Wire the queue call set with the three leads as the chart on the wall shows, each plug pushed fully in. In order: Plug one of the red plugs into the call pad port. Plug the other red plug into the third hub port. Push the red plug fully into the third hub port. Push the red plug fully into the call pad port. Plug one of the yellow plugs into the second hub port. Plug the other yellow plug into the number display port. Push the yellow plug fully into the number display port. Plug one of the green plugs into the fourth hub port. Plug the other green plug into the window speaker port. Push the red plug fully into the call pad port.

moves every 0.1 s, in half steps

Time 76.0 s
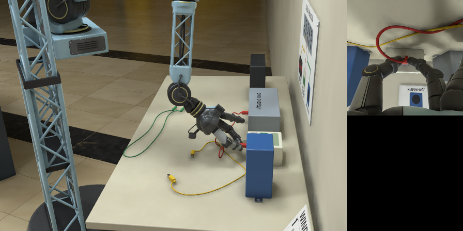C524 R549685599573567487517500599009t500483675i530627654m500515677r470626655e501529643

R511498495
R513498495
R515498496
R515498496
R515498496
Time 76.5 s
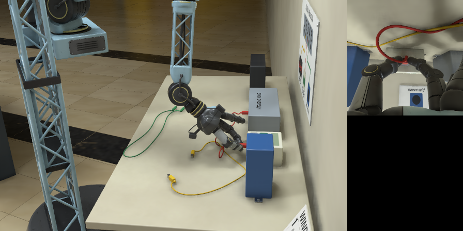C524 R550685599572568487517500598009t500483675i530627654m500515677r470626655e501529643

hold
R512498496
R509498497
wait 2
Rt500514494i500499501m500479490
Rt500499500i500501500m500499500
R508498498m500500501
Rt500499500m500499500
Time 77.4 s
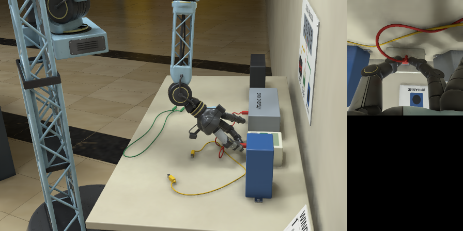C524 R550685599573567487517500598013t500482675i530628653m500517678r470626655e501529643

Rm500499500
Rt500499500m500500499
Rt500495500m500504499
Rt500494500i500499500m500506499r500499501
Rt500494500i500499501m500505500
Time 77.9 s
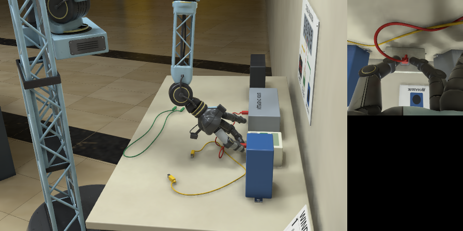C524 R551685599573567487518500598022t500476676i530625657m500522677r470626656e501529643

Rt500497500
Rt500499500r500499501
Ri500500499
R497498501
R494500501i500500499
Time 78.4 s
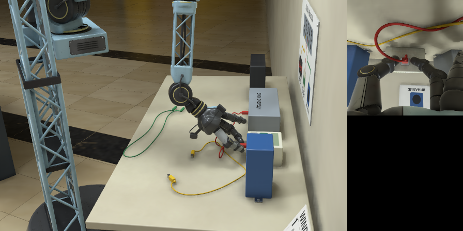C524 R550685599573567487518500598025t500475676i530621660m500523678r470625657e501529643

R494496501i500505496
R494490501i500505496
R494482501
R492474502i500502498
R483464503
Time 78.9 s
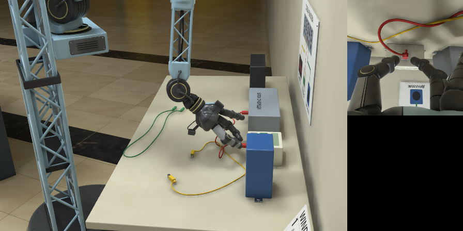C524 R548680599573567487518500598025t500475676i530625657m500523678r470625657e500525644

R472454505
R471454504e475454498
R476464503
R484478502
hold
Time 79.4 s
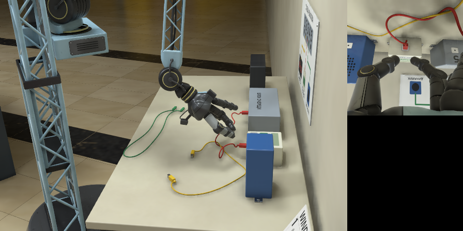C524 R542671600573567487518500598025t500475676i530625657m500523678r470625657e495515644

hold
hold
hold
R496484502511508498500t500503500m500498500
R491472503522516496500t500503499i500499501m500497499
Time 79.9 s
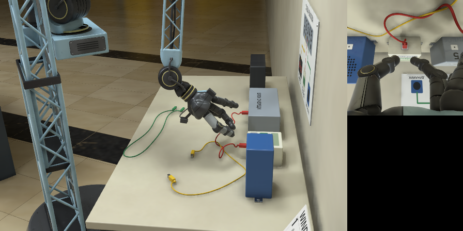C524 R542669601573567487522495597023t500476676i530625657m500522678r470625657e494514643

R482470502534522496500t500510497i500495504m500485495r500497503
R481478504544522499500t500502500i500499500m500499500r500499500
R481482504550520500500t500503499i500499500m500496499r500499500
R478486504553520504500t500509497i500495504m500489496r500496503
R478490504552518509500t500498501i500502499m500503502r500502498
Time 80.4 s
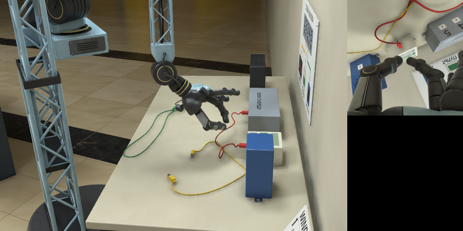C524 R536664602571570501541456580003t500484673i530620660m500510674r470621659e479504629

R477494506553514511500m500507503
R476496503549514514500i500504497
R476496503544512518500
R478498504540512522500t500498501e464494468
R476500503533514527500e477490484
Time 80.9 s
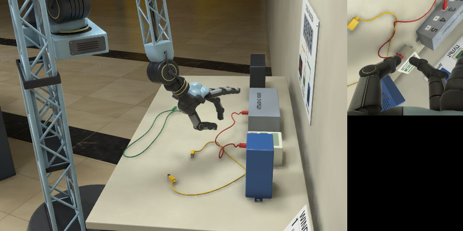C524 R529663604561576522560437550018t500478676i530625657m500520678r470624657e466502617

R475500505528516531500e496488507
R475502512518520534500
R474504514507524539500
R472506513494528542500
R469508513480532540500e539466589
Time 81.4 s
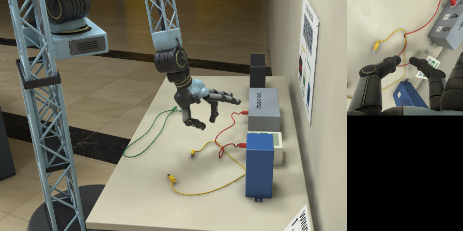C524 R521665606539591516586458528019t500478676i530625657m500520678r470624657e470496627

R473510515470530538500e534470588
R473512515463526533500
R477512513461522529500
R479512513464520524500e526500547
R485512512465516520500e521506526
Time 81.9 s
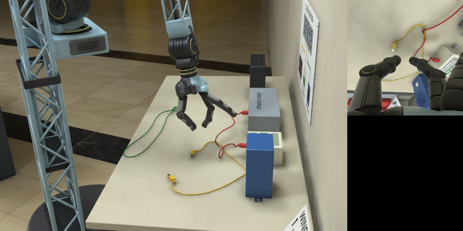C524 R515668609514597481598489514019t500478676i530625657m500520678r470624656e478491646

R479518510460518519500
R482524517454522517500
R483530518455526513500
R485534512461528505500
R493538507472526498500
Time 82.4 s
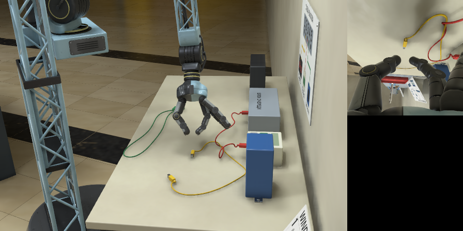C524 R510676611496585448600499491019t500478676i530625657m500520678r470624656e493502659

R498540506486522495500
R501530503493514496500
hold
hold
R499498502500500500500
